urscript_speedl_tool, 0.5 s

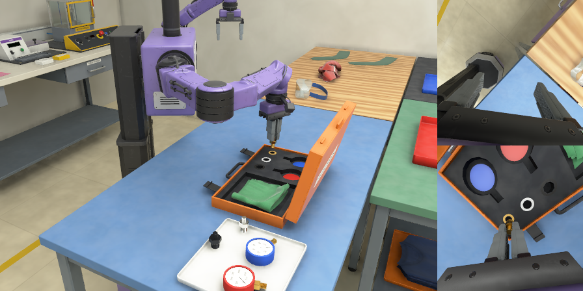R 182 550 1176, -1 100 -1, -85 -1 -52, 11. L 51 352 1835, 0 100 0, 100 0 3, 94. Base. Camera 643, 0 45 90, 100 0 0

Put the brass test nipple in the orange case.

speedl(in_tool([0.000, -0.001, 0.004, 0.00, 0.00, 0.00]), a=5) # right
rq_move(255) # right
speedl(in_tool([0.000, 0.000, 0.000, 0.00, 0.00, 0.00]), a=5) # left
rq_move(0) # left
set_base([0.000, 0.000, 0.000])
